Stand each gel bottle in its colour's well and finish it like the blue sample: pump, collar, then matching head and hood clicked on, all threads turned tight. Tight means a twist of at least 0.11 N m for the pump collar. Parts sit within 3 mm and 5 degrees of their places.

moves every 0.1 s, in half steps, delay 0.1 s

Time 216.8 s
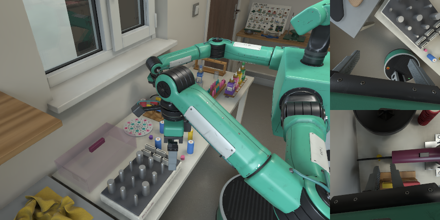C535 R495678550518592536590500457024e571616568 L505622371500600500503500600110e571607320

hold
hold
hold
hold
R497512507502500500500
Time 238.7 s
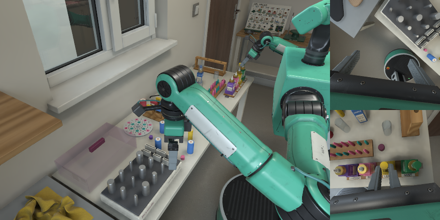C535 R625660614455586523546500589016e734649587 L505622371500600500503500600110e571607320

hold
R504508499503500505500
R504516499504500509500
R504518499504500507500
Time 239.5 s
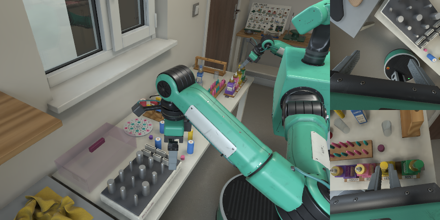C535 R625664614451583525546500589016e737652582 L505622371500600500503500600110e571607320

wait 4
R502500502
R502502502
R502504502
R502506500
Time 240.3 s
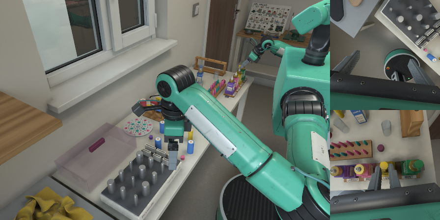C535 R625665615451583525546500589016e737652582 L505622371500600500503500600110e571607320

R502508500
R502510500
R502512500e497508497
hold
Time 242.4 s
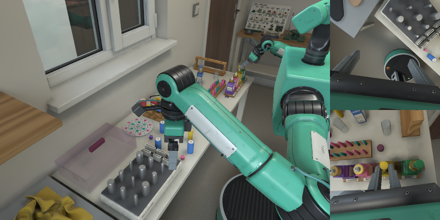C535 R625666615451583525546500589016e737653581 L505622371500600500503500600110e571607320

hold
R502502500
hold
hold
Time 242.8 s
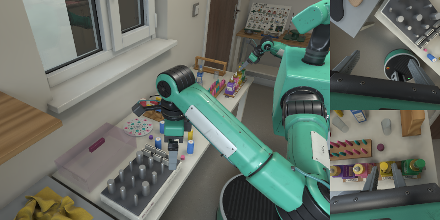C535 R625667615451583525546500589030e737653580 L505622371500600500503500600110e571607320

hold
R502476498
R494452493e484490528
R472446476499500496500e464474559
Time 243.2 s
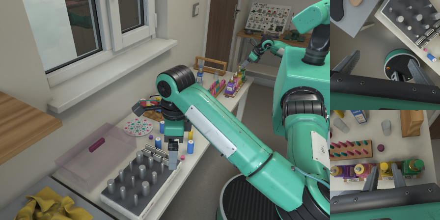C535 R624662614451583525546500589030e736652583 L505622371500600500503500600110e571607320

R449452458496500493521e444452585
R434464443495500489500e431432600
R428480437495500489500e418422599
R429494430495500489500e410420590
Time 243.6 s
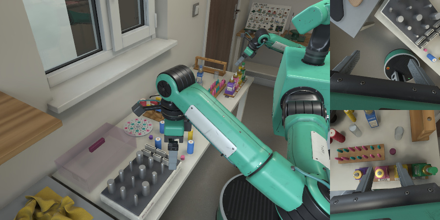C535 R610654603456587523546500589051e721638603 L505622371500600500503500600110e571607320

R430500428493500489500
R432506427493500489500
R433510425493500489500
R437510422496500491500
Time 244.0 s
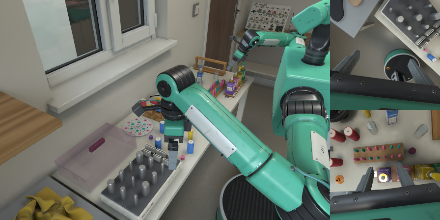C535 R596656589463591519546500589051e703623616 L505622371500600500503500600110e571607320

R439512422496500491500
R440514419493500489500e357418519
R442516417493500489500
R446516418496500491500
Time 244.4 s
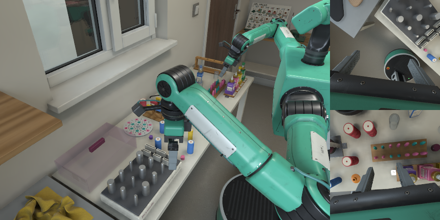C535 R580659568471595515546500589051e664600624 L505622371500600500503500600110e571607320

R450518415496498491500
R451518413493498489500e359460469
R455518412493500489500e368468461
R459518411494500491500e377476454
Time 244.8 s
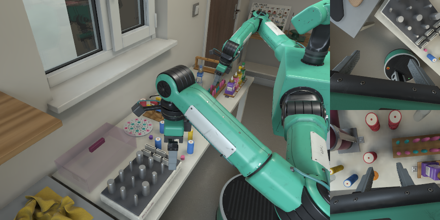C535 R569664549479597511546500589051e633591618 L505622371500600500503500600110e571607320

R461520410494500491500
R463518412494500491500
R465518410494500491500
R469518409494500491500e403502434
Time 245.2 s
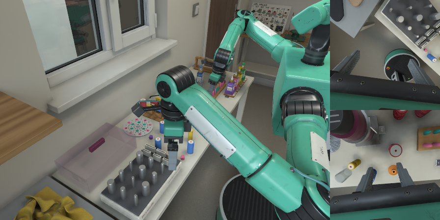C535 R560669528487599507546500589051e608590606 L505622371500600500503500600110e571607320

R470518406494500491500e408504429
R474518405496500491500e414512428
R477518407494500491500e424514427
R482516414494500491500e435518433
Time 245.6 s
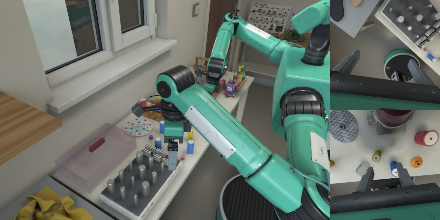C535 R554673507495600503546500589051e589591590 L505623371500600500503500600110e571607320

R486514421494500493500e445520439
R490510439497500495500
R494506454497498497500
R499504476
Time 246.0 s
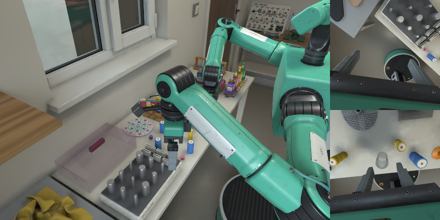C535 R551675494500600501546500589051e581594580 L505622371500600500503500600110e571607320

R503500493498500500500
R503498503
hold
hold
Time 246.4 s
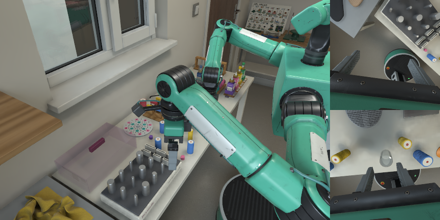C535 R551676492500600500546500589051e579595578 L505622371500600500503500600110e571607320

hold
R501518504
R500538508
R502550508
R501552504
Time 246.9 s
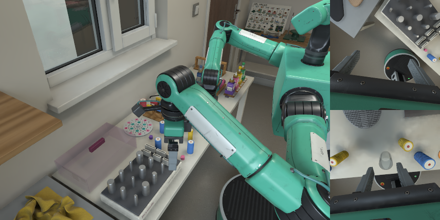C535 R551681493500600500546500589051e578599578 L505622371500600500503500600110e571607320

R502544502
R502532502
R502516502
hold
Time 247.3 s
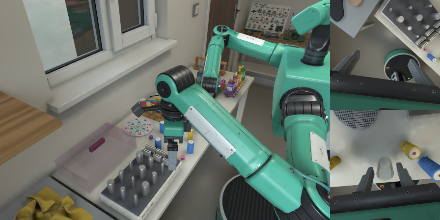C535 R551690493500600500546500589051e577604578 L505622371500600500503500600110e571607320

hold
R502498500500500500460
R502498500500500500460
R502498502500500500460
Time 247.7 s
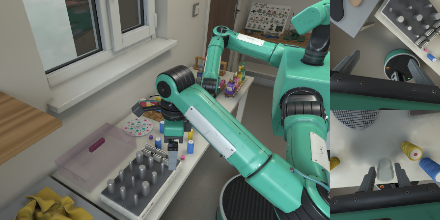C535 R551690493500600500546500589035e577604578 L505622371500600500503500600110e571607320

R502498502500500500490
R502498502500500500490
R502498500500500500490
hold
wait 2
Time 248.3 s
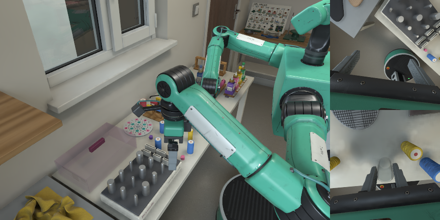C535 R551690493500600500546500589035e577604578 L505622371500600500503500600110e571607320

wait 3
R503474503e505478503
R503446505
R509420510
R515406519
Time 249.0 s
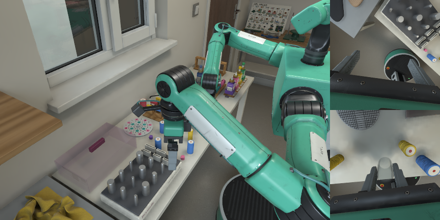C535 R551680494500600500546500589035e579597579 L505622371500600500503500600110e571607320

R523404536
R532414552
R544436568
R552456582e576480571
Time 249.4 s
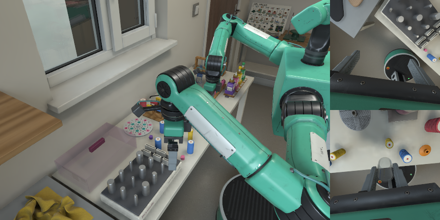C535 R558662505500600500545500589035e591588590 L505622371500600500503500600110e571607320

R556474590e585490577
R558486593e592504577
R558492593500500498500e597512572
R558492593e604518568
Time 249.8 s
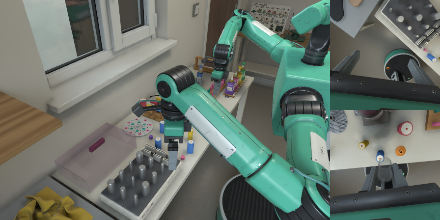C535 R569658525500600500546500589035e612588607 L505622371500600500503500600110e571607320

R558492593500500500500e610520561
R556492592e615526556
R556490594500500500500e621530546
R556492592e626530539
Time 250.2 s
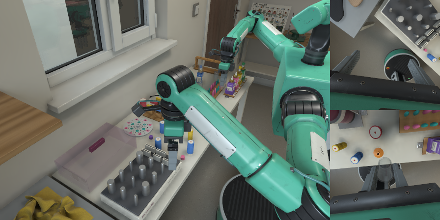C535 R581657545499600500546501589035e638594620 L505622371500600500503500600110e571607320

R556492592
R556492594
R556492592500500500500
R556492590
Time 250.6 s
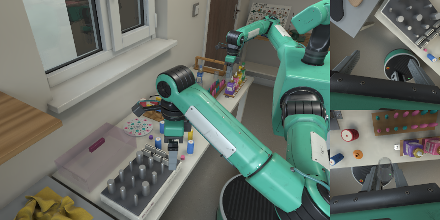C535 R594655566499600499546501589035e667604624 L505622371500600500503500600110e571607320

R556492590
R554494592
R554494592
R554494592500498500500
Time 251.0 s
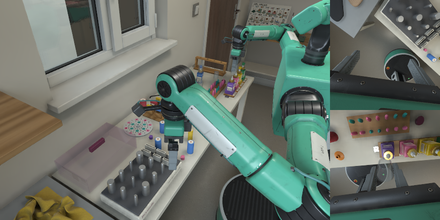C535 R606654585499600500546501589035e691615621 L505622371500600500503500600110e571607320

R554494592
R554496592e563542469
R551498587
R545500578
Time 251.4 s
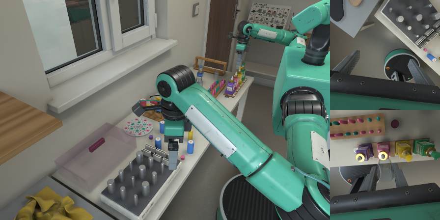C535 R618653605499600499545501589035e707625614 L505622371500600500503500600110e571607320

R535504562
R524506544
R514502524
hold
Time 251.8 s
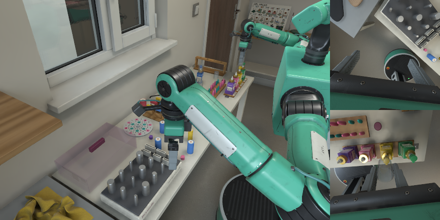C535 R623654615500600500545500589035e712628611 L505622371500600500503500600110e571607320

R502498500
hold
R502502498
R502514498
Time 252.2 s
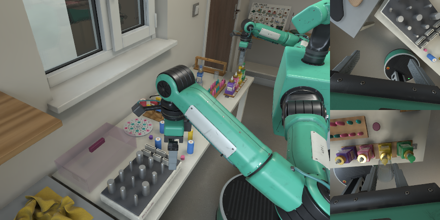C535 R623654615500600500545500589035e712628611 L505622371500600500503500600110e571607320

R502526498
R502532498
R502534500
R502530500e507508496
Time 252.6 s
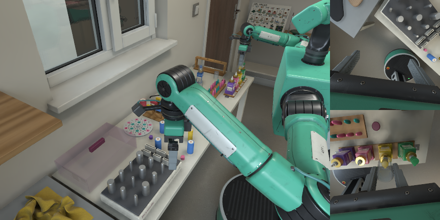C535 R623661615500600500545500589035e714628610 L505622371500600500503500600110e571607320

R502526500e505506497
R502518500e500506498
R502512500e500502498
Re502500500
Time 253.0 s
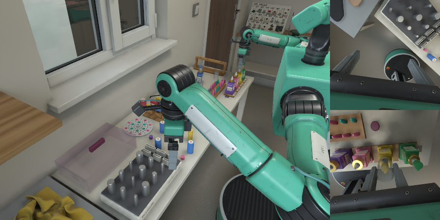C535 R623664615500600500545500589035e714629609 L505622371500600500503500600110e571607320

R502508500
hold
hold
R502502500
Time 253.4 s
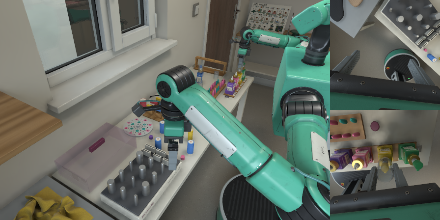C535 R623664615500600501545499589035e714629609 L505622371500600500503500600110e571607320

R502496500
R504490499
R505486497
R503484497
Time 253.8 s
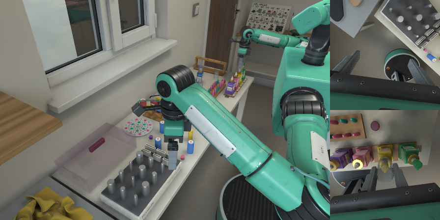C535 R624663614500600500545500589035e715629609 L505622371500600500503500600110e571607320

R500486500
R498490502
hold
hold
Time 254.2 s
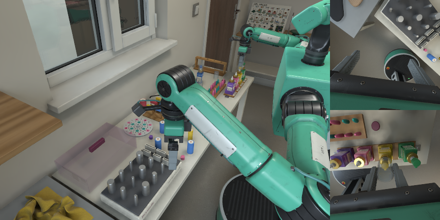C535 R623661615500600500545500589035e714629610 L505622371500600500503500600110e571607320

hold
R500512500
R500522500
R502520500
R502512500
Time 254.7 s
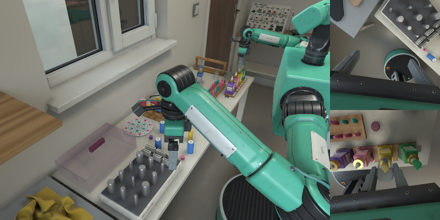C535 R623664615500600500545500589035e714628610 L505622371500600500503500600110e571607320

R502506500
hold
hold
hold
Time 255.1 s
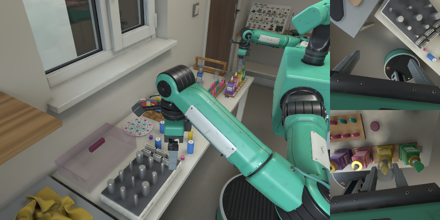C535 R623666615500600500545500589035e715628609 L505622371500600500503500600110e571607320

R502508500
R502520500
R502524498
R502522498
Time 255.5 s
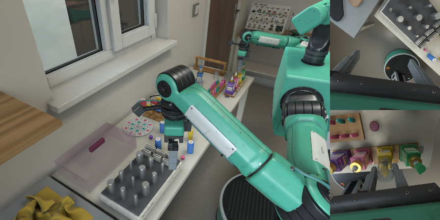C535 R623669615500600500545500589035e715628609 L505622371500600500503500600110e571607320

R502522500
R502528498e503508497
R502530500
hold
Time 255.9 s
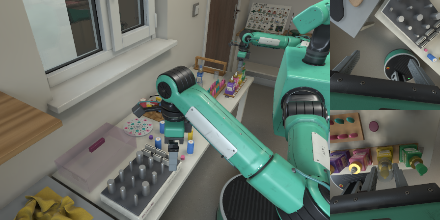C535 R623669615500600502545498589035e715628609 L505623370500600500503500600110e571607320

R502530500
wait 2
R502518500
R502506500
R502498500
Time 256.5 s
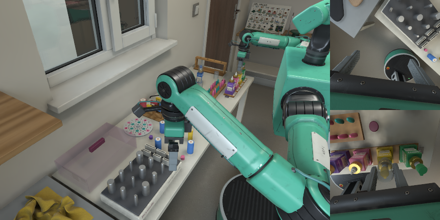C535 R623669615501600501545499589035e715629609 L505622371500600500503500600110e571607320

R502490498
R502488498
hold
hold
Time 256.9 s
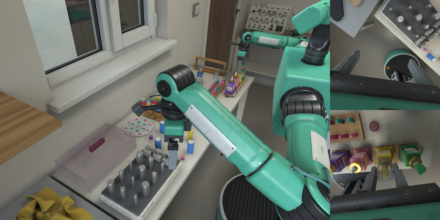C535 R623668615500600501545499589035e715629609 L505622371500600500503500600110e571607320

hold
R502502498
R502506498498500500513
R502506498
hold
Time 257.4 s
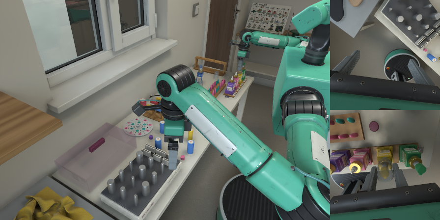C535 R623669615500600500545500589048e715628609 L505622371500600500503500600110e571607320

hold
hold
hold
R502478500
R498452500
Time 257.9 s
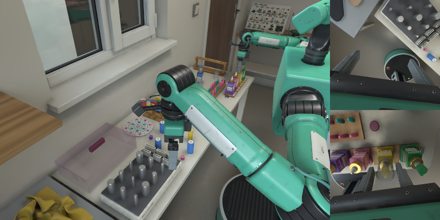C535 R623669615500600500545500589048e715628609 L505622371500600500503500600110e571607320

R486432501500502502500
R468426503500502500503
R442442507500502500500
R420470510500504500500
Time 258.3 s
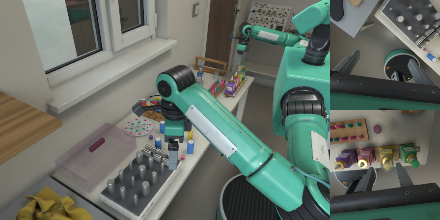C535 R618654615500600500546500589051e706623615 L505622371500600500503500600110e571607320

R408490511500504500500
R406500511502504500500
R404504512502504500500
R404504512500504502500e408456519
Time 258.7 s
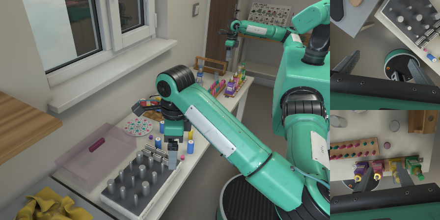C535 R597653618500600500549500587051e686613622 L505622371500600500503500600110e571607320

R405504514500504502500
R405502514502506502500
R403508514
R405512516500504502500
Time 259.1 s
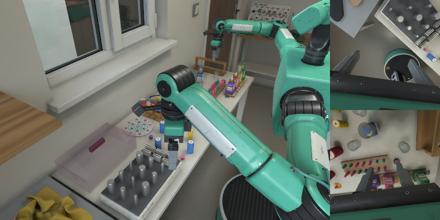C535 R576654620501600500552500586051e666606625 L505622371500600500503500600110e571607320

R407518515500504502500e409480496
R409524515500504502500e408484492
R415536513502504502500e413494489
R423548514502504502500e419506488
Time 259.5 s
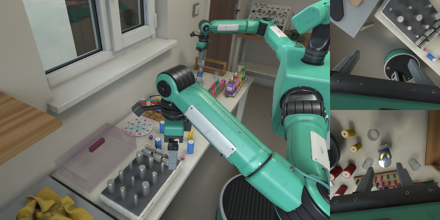C535 R557658623500600499554500584051e651603624 L505622371500600500503500600110e571607320

R439558512500504502500e434514489
R459560509500504502500
R481554506
R493542504
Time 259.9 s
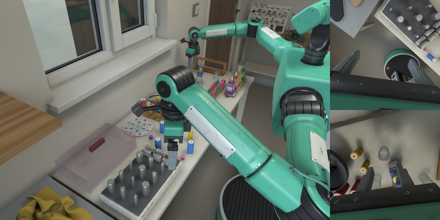C535 R543672625500600500556500583051e636606621 L505622371500600500503500600110e571607320

R500522500
R502508500
hold
hold
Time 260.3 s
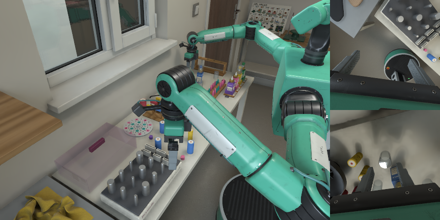C535 R542677625500600500556500583051e635607621 L505622371500600500503500600110e571607320

R502516500
R502538500
R502550502
R502552502
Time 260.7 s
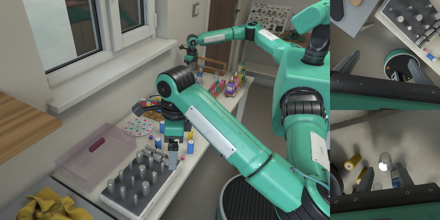C535 R542684625500600500556500583051e635610621 L505622371500600500503500600110e571607320

R502542500
R502530500
R502516500
hold
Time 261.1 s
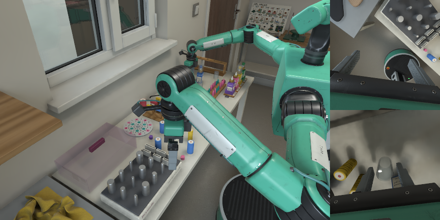C535 R542691625500600500556500583051e634613621 L505622371500600500503500600110e571607320

hold
R502498500500502500460
R502498500500502500460
R502498500500500500464
